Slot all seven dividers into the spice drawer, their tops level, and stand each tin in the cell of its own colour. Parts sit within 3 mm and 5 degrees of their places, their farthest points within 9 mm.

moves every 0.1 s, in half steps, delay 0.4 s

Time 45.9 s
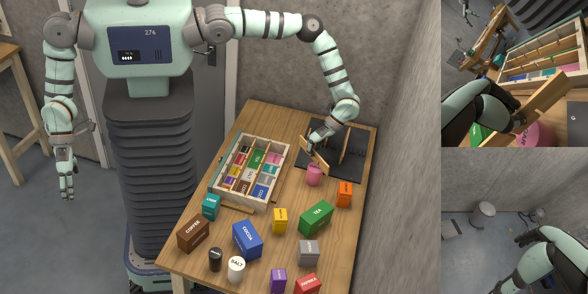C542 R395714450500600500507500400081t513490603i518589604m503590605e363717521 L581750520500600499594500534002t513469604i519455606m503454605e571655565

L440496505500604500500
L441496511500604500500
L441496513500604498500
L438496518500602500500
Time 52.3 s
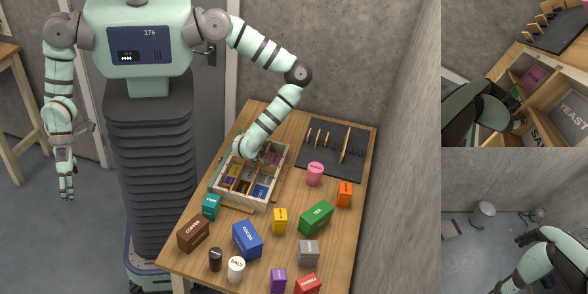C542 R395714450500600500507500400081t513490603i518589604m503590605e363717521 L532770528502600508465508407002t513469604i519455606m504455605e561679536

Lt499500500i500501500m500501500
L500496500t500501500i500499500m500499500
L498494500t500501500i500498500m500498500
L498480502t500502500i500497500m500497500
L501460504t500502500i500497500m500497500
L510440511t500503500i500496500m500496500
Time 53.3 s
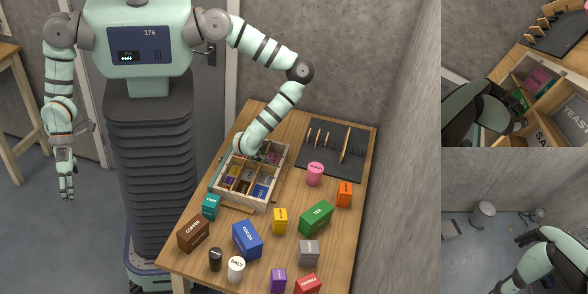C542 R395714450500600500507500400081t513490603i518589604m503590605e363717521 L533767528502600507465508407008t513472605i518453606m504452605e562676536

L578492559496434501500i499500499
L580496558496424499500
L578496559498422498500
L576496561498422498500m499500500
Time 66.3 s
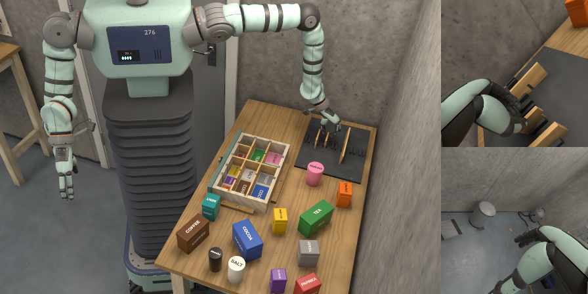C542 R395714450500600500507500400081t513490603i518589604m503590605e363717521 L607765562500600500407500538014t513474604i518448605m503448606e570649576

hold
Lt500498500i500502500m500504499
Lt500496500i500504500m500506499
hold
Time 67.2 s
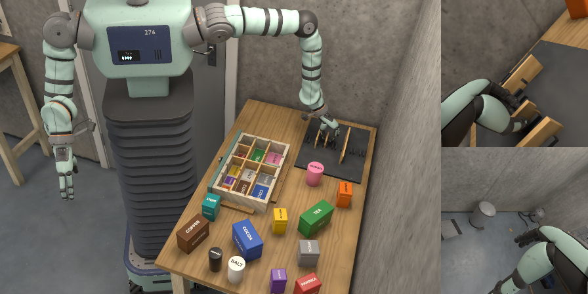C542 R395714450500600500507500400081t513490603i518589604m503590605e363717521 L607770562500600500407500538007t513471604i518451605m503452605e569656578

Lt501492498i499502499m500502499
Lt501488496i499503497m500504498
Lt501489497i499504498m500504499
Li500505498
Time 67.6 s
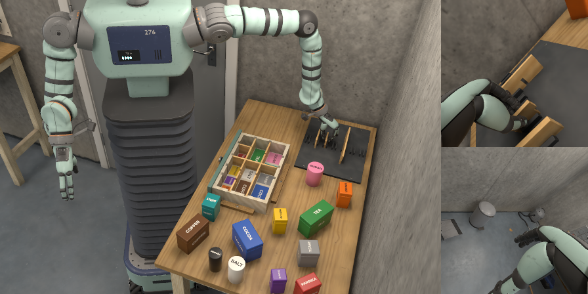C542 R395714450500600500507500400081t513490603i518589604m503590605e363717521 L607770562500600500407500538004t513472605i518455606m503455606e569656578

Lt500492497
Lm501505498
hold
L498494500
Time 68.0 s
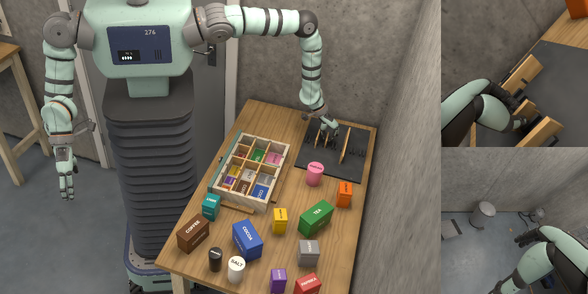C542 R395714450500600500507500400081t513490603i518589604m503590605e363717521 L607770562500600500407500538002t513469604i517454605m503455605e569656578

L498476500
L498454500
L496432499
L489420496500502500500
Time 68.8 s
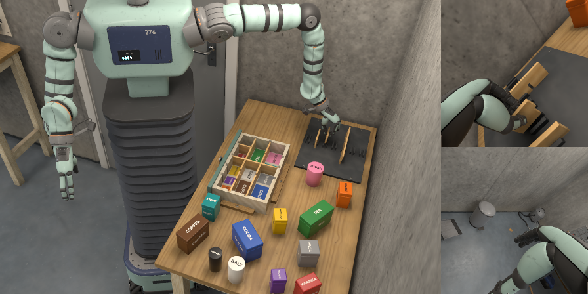C542 R395714450500600500507500400081t513490603i518589604m503590605e363717521 L607761562500600500407500537002t513469604i518455605m504455606e570647575

L425496461500590502500
L438498465500596502500
L443498471498598502500
L443498473498600502500
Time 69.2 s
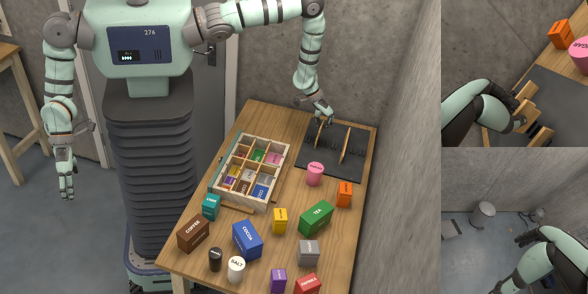C542 R395714450500600500507500400081t513490603i518589604m503590605e363717521 L595750556501600500415501552002t513469604i518455605m504455606e569634569

L443498471500600500500
L443498471500600500500
L445498470500600500500
L445498472500598500500
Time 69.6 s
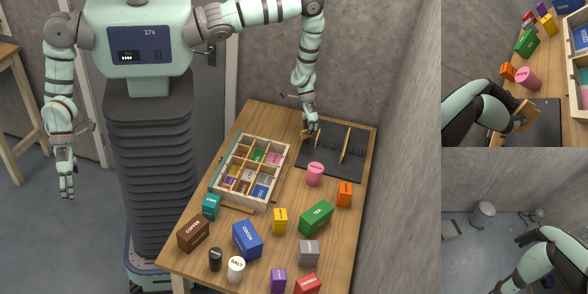C542 R395714450500600500507500400081t513490603i518589604m503590605e363717521 L580750548500600500469500595002t513469604i518455605m504455606e569634569

L447498472500598500500
L447498470500600502500
L447498470500598500500
L445498472500598500500
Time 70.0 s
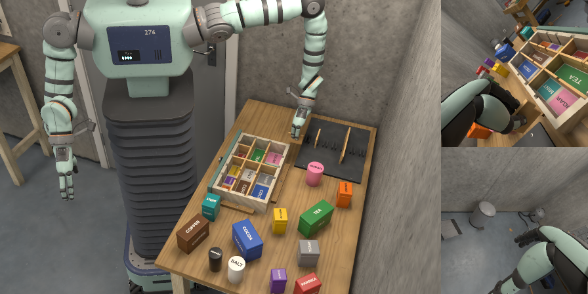C542 R395714450500600500507500400081t513490603i518589604m503590605e363717521 L568750541500600500543500590002t513469604i518455605m504455606e569634568

L445498470500600500500
L447500470500600498500
L446498468500598498500
L444498468502598498500
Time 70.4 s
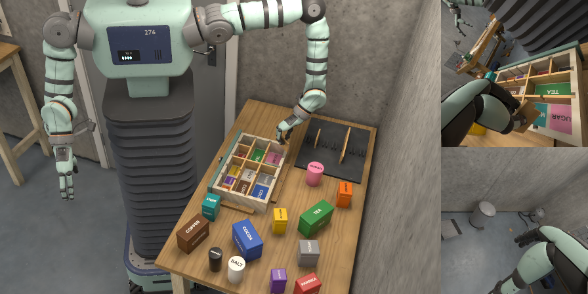C542 R395714450500600500507500400081t513490603i518589604m503590605e363717521 L556750535500600500593500536002t513469604i518455605m504455606e570638566

L444498468500598498500
L445498470500598500500
L445498470500598500500t501492497m500505497
L444498468500598498500
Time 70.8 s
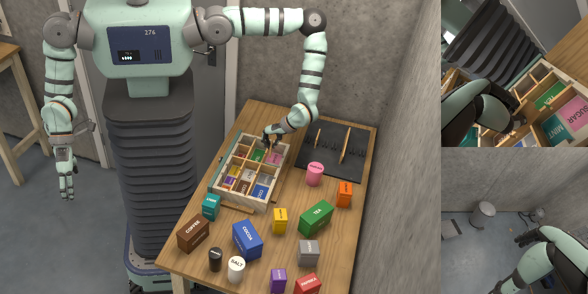C542 R395714450500600500507500400081t513490603i518589604m503590605e363717521 L544750529500600500593500462002t513469604i518455605m504455606e571648559

L436498466500598498500e466540400
L427498463500594500500e455536392
L421502460500574500500
L419510458500552498500
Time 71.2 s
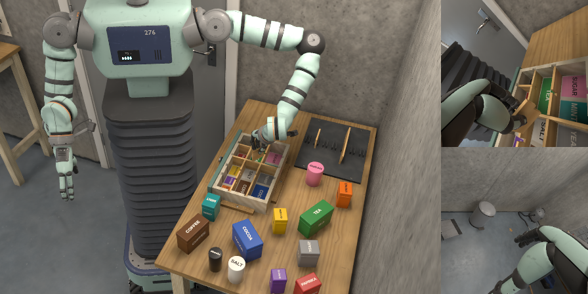C542 R395714450500600500507500400081t513490603i518589604m503590605e363717521 L532750522500600500541500409002t513469604i518455605m504456605e569659545

L438520469500528498500
L463526484
L483516495
L496504501
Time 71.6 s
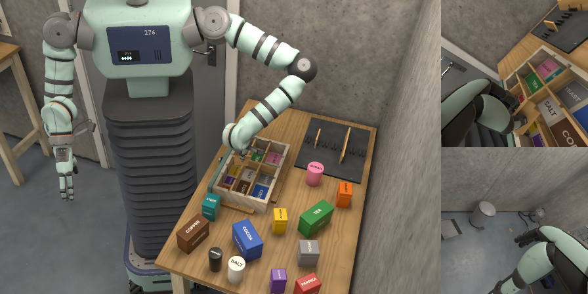C542 R395714450500600500507500400081t513490603i518589604m503590605e363717521 L517751513500600500475500403002t513470604i518455605m504456605e560668523

hold
hold
hold
hold
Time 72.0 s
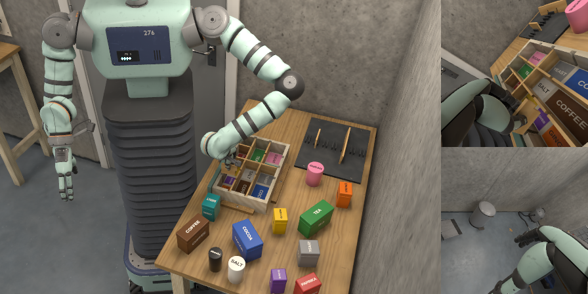C542 R394714450500600500507500400081t513490603i518589604m503590605e363717521 L508755508501600500463501407002t513470604i518455605m504456605e551675514

L498500502502506500500
L500502502504512499500
L500502502506514497500
L500504502506512497500
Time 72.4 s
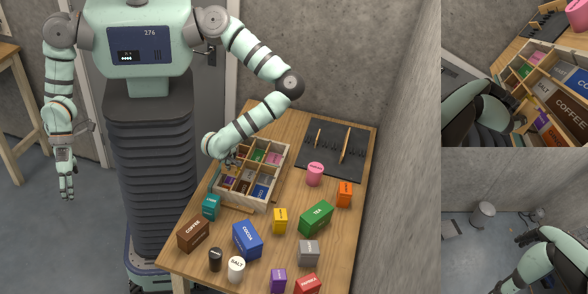C542 R395714450500600500507500400081t513490603i518589604m503590605e363717521 L508756508501600500463500407002t513470604i518455605m504456605e551675514

L500508502504508499500
L498514502
L498516502
L498514502
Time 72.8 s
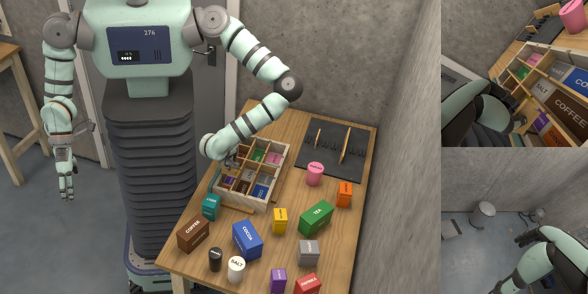C542 R395714450500600500507500400081t513490603i518589604m503590605e363717521 L508756508501600502458503409002t513470604i518455605m504456605e549675512

hold
hold
L500498502
Lt499492498m500503498
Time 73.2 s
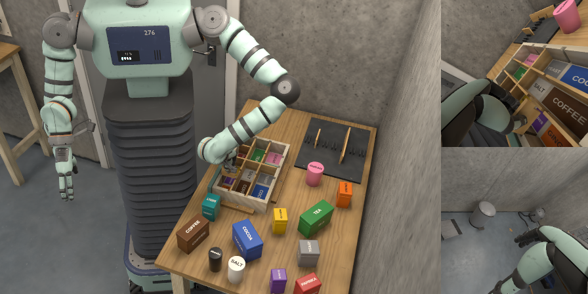C542 R395714450500600500507500400081t513490603i518589604m503590605e363717521 L508759509502600505453505412002t513470604i518455605m504456605e547677511

hold
hold
hold
hold
hold
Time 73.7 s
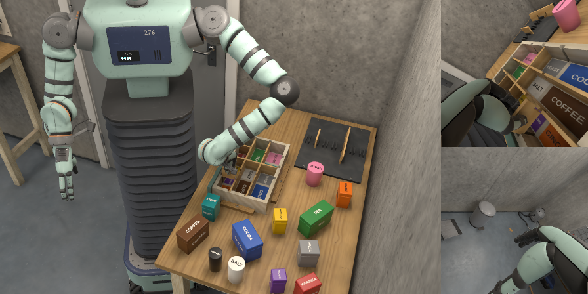C542 R395714450500600500507500400081t513490603i518589604m503590605e363717521 L508761509502600505453505412002t513470604i518455605m504456605e547677511

L498498502498498498500
L496502503498496498500
L496510503
L498518502
L500520502
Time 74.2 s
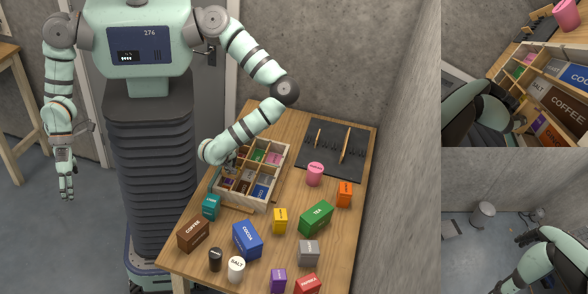C542 R395714450500600500507500400081t513490603i518589604m503590605e363717521 L508761509502600504453505412002t513470604i518455605m504456605e547677511

L501518504
L498510502
L498500502
hold
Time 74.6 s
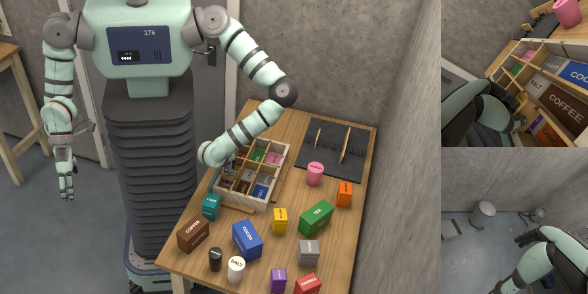C542 R395714450500600500507500400081t513490603i518589604m503590605e363717521 L508764509503600504455505411002t513470604i518455605m504456605e546679511

hold
L498500502500500502500
L498502502501500504500
L500508502
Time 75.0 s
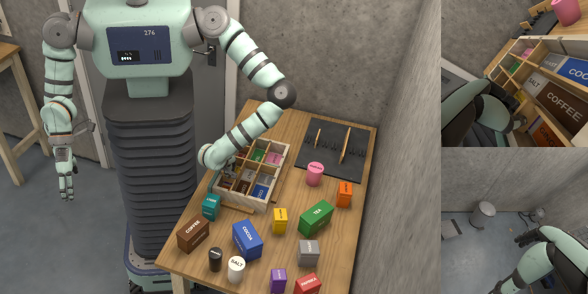C542 R395714450500600500507500400081t513490603i518589604m503590605e363717521 L508767509503600504455505411002t513470604i518455605m504456605e545681511

L498516502
L498518502
L500516502
L498508502
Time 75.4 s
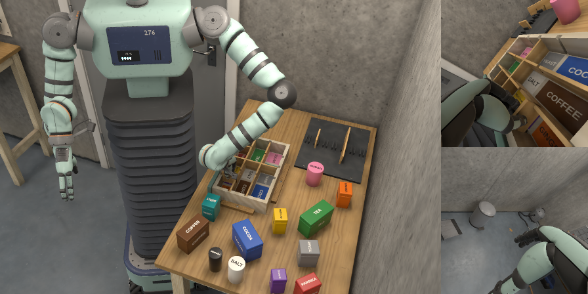C542 R395714450500600500507500400081t513490603i518589604m503590605e363717521 L508767509501600504455504411002t513470604i518455605m504456605e546681512

hold
hold
Lt500494498i500504498m500502499
L498498502t500498500i500501500m500501500
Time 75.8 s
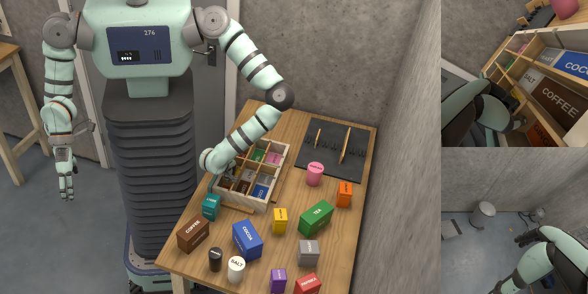C542 R395714450500600500507500400081t513490603i518589604m503590605e363717521 L508771509501600504455504411002t513470604i518455605m504456604e544684512

L498496502t500501500i500499500m500499500
L500494500t500501500i500499500m500499500
L500478500t500502500i500498500m500498500
L501458504t500502500i500497500m500497500
L512440510t500503500i500496500m500496500
L527430520t500502500i500496500m500495500
L552444536500494500500t500501500i500497500
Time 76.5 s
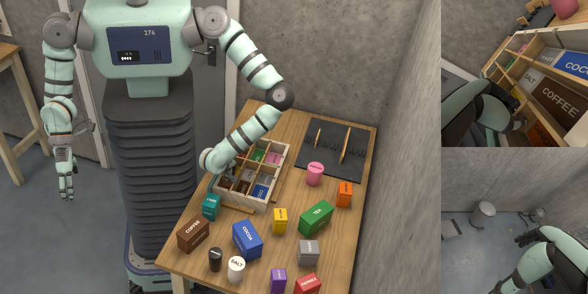C542 R395714450500600500507500400081t513490603i518589604m503590605e363717521 L508771509501600504455504411005t513471605i518454605m504455605e544683512

L575466549500486500500m500497500
L583484554500474500500
L586494555500462500500i499499500
L586498555500452500500
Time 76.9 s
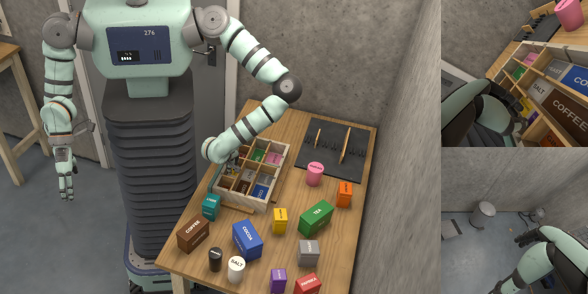C542 R395714450500600500507500400081t513490603i518589604m503590605e363717521 L511759511501600504455504411011t513474605i518450605m504451605e551675513

L584498556500446500500
L582496556500444498500
L582496556500444498500
L584498556498444498500
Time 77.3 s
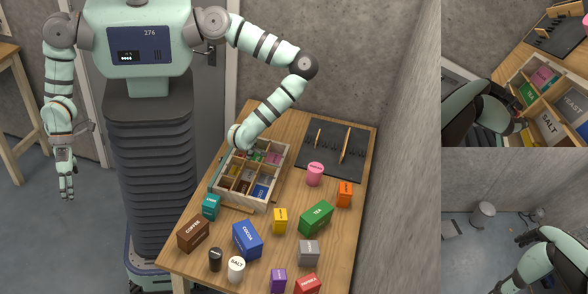C542 R395714450500600500507500400081t513490603i518589604m503590605e363717521 L526755520500600503469503405013t513474605i518449605m504448605e564665530

L584498556498442498500
L584496556498442500500
L582496556500444500500
L582496556500444498500
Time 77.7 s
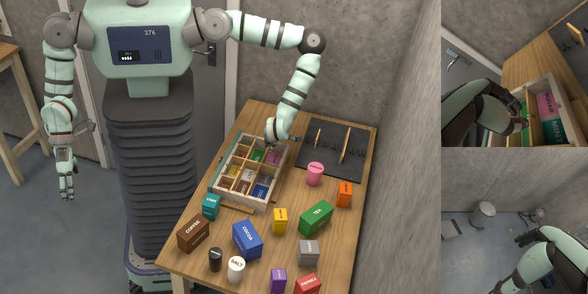C542 R395714450500600500507500400081t513490603i518589604m503590605e363717521 L548755534499600503516503401014t513474605i517448605m504448605e570655547

L582496556500444498500
L582498556500446498500
L579500554500448498500
L577508553500458498500
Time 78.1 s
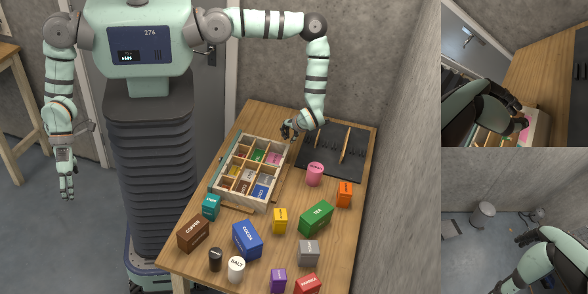C542 R395714450500600500507500400081t513490603i518589604m503590605e363717521 L567755546498600501557502418014t513474605i517448605m504448605e571648557

L573518549500470498500
L550528535500482498500
L525532518500492498500
L509520509
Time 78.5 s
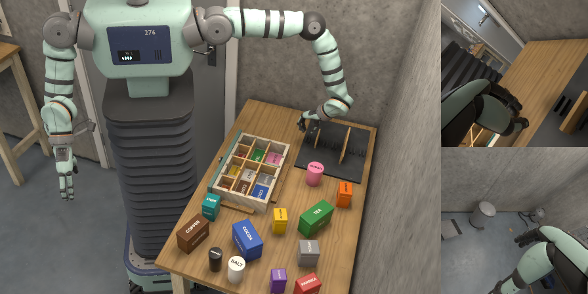C542 R395714450500600500507500400081t513490603i518589604m503590605e363717521 L586755558499600501586501449014t513474605i517448605m504448605e571651561

hold
hold
hold
hold
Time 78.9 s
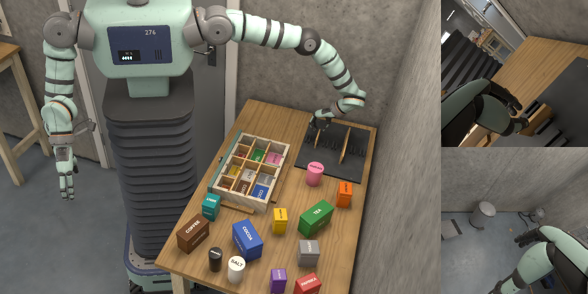C542 R395714450500600500507500400081t513490603i518589604m503590605e363717521 L598761566499600500593501463014t513474605i517448605m504448605e569666562

hold
L496498499
hold
hold
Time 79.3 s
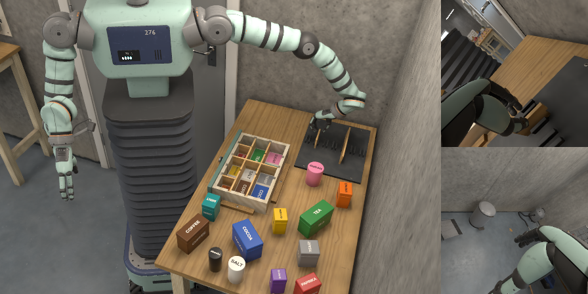C542 R395714450500600500507500400081t513490603i518589604m503590605e363717521 L598762566500600500593500463014t513474605i517448605m504448605e569667562

hold
L494512503
L494526503500502498500
L496530503
L496528503
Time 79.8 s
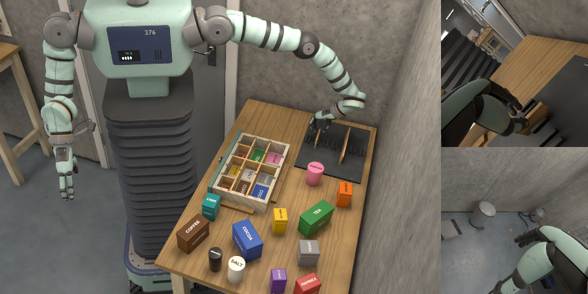C542 R395714450500600500507500400081t513490603i518589604m503590605e363717521 L598762566500600500593500463014t513474605i517448605m504448605e569667562

L496516501
hold
hold
Lt500496500i500502500m500502501
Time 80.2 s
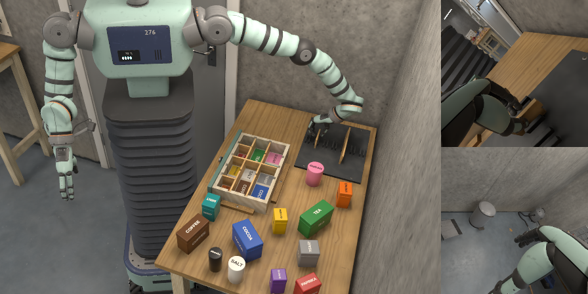C542 R395714450500600500507500400081t513490603i518589604m503590605e363717521 L598768566500600500593500462014t513474605i517448605m504448605e567673562

Lt500494500i500504500m500504501
hold
Lt500495500i500505500m500506500
Lt500495500i500505500m500506500
Lt500499500m500504500
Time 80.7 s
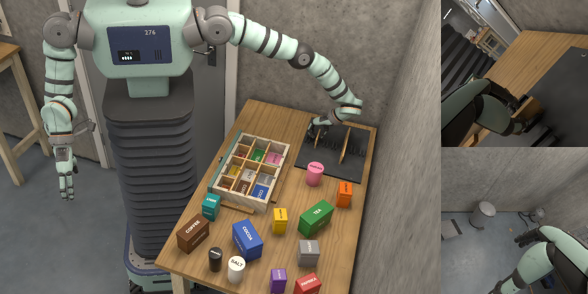C542 R395714450500600500507500400081t513490603i518589604m503590605e363717521 L597770566500600500593500462013t513474605i517448605m504448605e566676561

Lt500496499i500501500m500502499
Lt500491497i500503499m500502498
Lt501488496i500504498m500503498
Lm500503498
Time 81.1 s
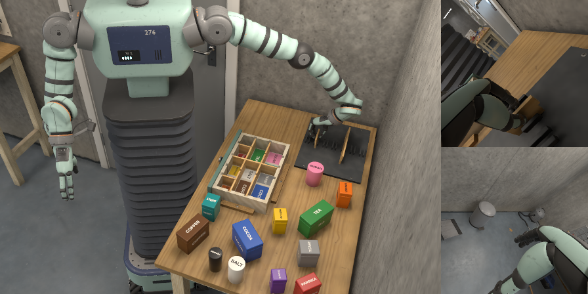C542 R395714450500600500507500400081t513490603i518589604m503590605e363717521 L598770566500600500593500462004t513469605i517453606m503453606e566676561

Lt501489497i500506498m500505498
hold
hold
L498474502
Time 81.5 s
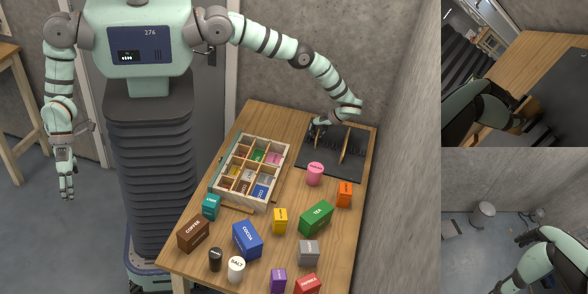C542 R395714450500600500507500400081t513490603i518589604m503590605e363717521 L597770566500600500593500462002t513468605i517453606m503453606e566676561

L498450500
L496428499
L487416494500498500500
L458426476500486502500
L431448458500470502500
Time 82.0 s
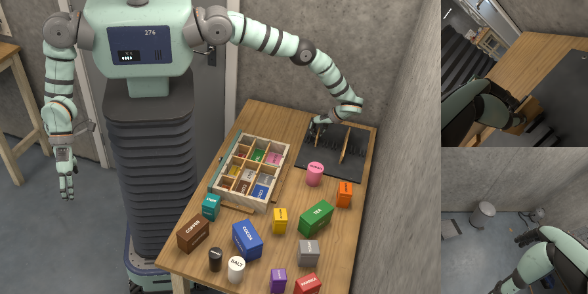C542 R395714450500600500507500400081t513490603i518589604m503590605e363717521 L598768566500600500592500462002t513468605i518453606m503454606e567673562

L419472450498440502500
L419488448498412502500
L423494449498400502500
L423496449498396502500
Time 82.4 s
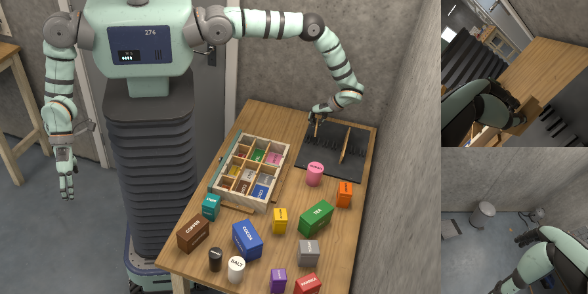C542 R395714450500600500507500400081t513490603i518589604m503590605e363717521 L592752562501600500595499469002t513468605i518453606m503454606e571652564

L424498451498396502500
L424498451498398500500
L425502451498412500500
L426508453500428502500
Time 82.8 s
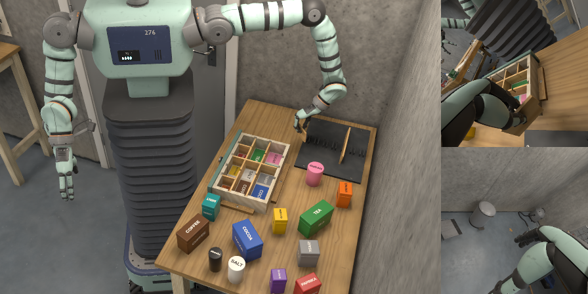C542 R395714450500600500507500400081t513490603i518589604m503590605e363717521 L576749552501600500597499524002t513468605i518453606m503454606e570640566

L440518465500456502500t500489496i499507497
L458526478500484500500
L478520487
hold
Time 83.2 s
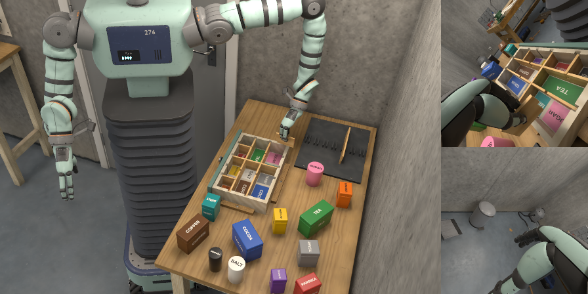C542 R395714450500600500507500400081t513490603i518589604m503590605e363717521 L558750539501600500550500587002t513468605i518453606m503454606e569634566

hold
hold
L496502503496504501500
L497508505492508501500
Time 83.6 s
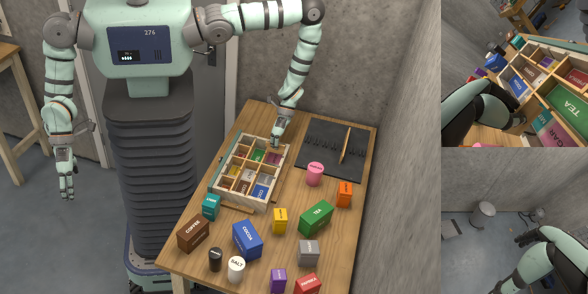C542 R395714450500600500507500400081t513490603i518589604m503590605e363717521 L550755535500600500538499593001t513468605i517453605m503454606e570640568

L497514505494506501500
L496516503
L500514500
L498512500
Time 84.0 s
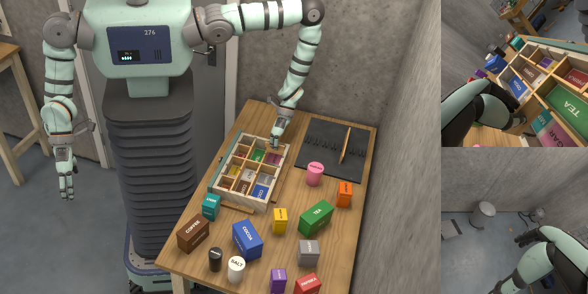C542 R395714450500600500507500400081t513490603i518589604m503590605e363717521 L550756535500600498540502592001t513468605i517453605m503454606e570641568

L498506500
hold
hold
L498498502500500498500
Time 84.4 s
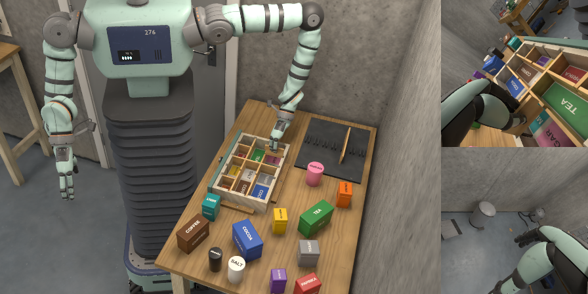C542 R395714450500600500507500400081t513490603i518589604m503590605e363717521 L550760535499600496542504591001t513468605i517453605m503454606e571645569

L498502502
L498510500e501512496
L498516500
L498518500
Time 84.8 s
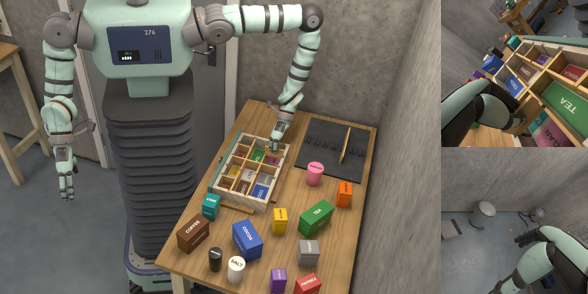C542 R395714450500600500507500400081t513490603i518589604m503590605e363717521 L550761535500600496541503591001t513468605i517454605m503454606e571647569

L498518500
hold
L498500500
hold
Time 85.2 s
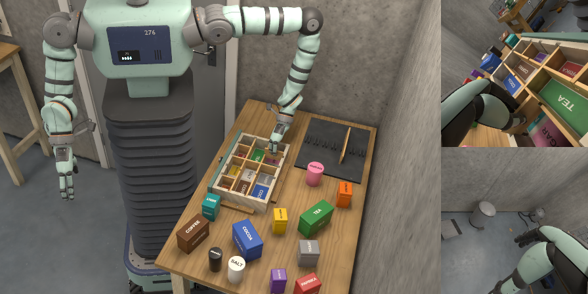C542 R395714450500600500507500400081t513490603i518589604m503590605e363717521 L550764536500600496541503591001t513468605i517454605m503454606e571649569

hold
L498498502
L498502502
L498508500
L498514500
